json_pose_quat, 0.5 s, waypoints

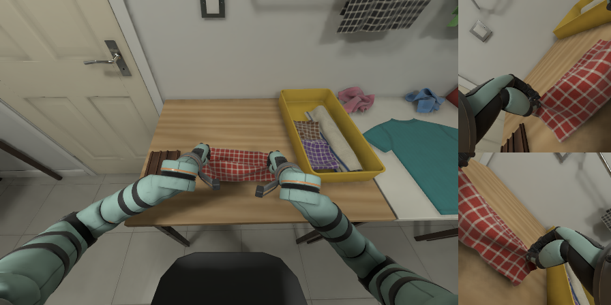R 429 -137 78, 27 0 -96, 96 -1 27, 0, tips 15 38 103, 18 47 105, 4 42 103. L 450 76 86, 26 -5 -97, -96 13 -26, 0, tips 11 -41 101, 18 -47 105, 3 -46 104. Base. Head 0 46. Camera 142 0 550, 59 0 -81, 0 -100 0
{"right": {"position": [0.429, -0.137, 0.078], "rotation": [0.093, 0.703, 0.698, 0.096], "gripper": 0.000, "thumb": [0.015, 0.038, 0.103], "index": [0.018, 0.047, 0.105], "middle": [0.004, 0.042, 0.103]}, "left": {"position": [0.450, 0.076, 0.086], "rotation": [0.083, -0.653, 0.746, -0.103], "gripper": 0.000, "thumb": [0.011, -0.041, 0.101], "index": [0.018, -0.047, 0.105], "middle": [0.003, -0.046, 0.104]}, "base": [0.000, 0.000, 0.000], "head": [-0.001, 0.799]}

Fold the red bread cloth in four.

{"right": {"position": [0.457, -0.138, 0.069], "rotation": [0.119, 0.714, 0.681, 0.109], "thumb": [0.017, 0.065, 0.086], "index": [0.016, 0.025, 0.094], "middle": [0.004, 0.035, 0.099]}, "left": {"position": [0.484, 0.074, 0.076], "rotation": [0.109, -0.647, 0.744, -0.123], "thumb": [0.017, -0.064, 0.087], "index": [0.017, -0.025, 0.094], "middle": [0.004, -0.037, 0.100]}}
